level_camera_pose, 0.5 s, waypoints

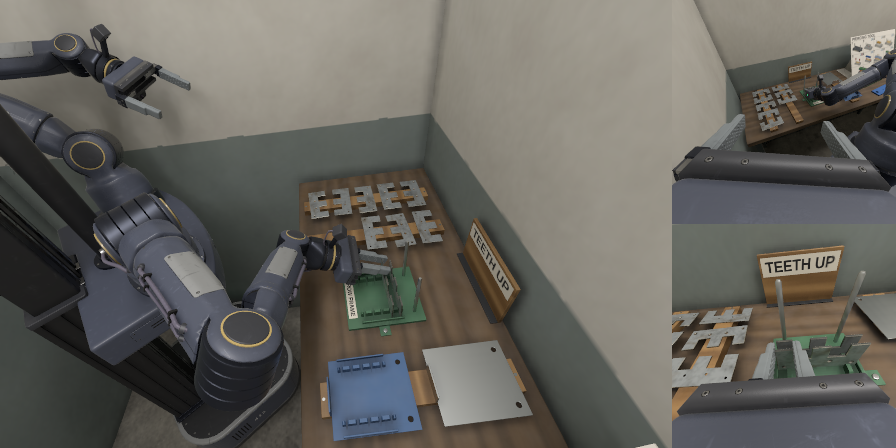R 62 597 455, 90 42 8, 9 0 -100, 24. L -412 267 723, 88 43 -20, -29 14 -95, 110. Base. Camera 1508, -6 70 71, 100 8 0
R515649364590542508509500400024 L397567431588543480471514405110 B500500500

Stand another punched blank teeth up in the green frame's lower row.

R515651364590543508509500400036 B499500500
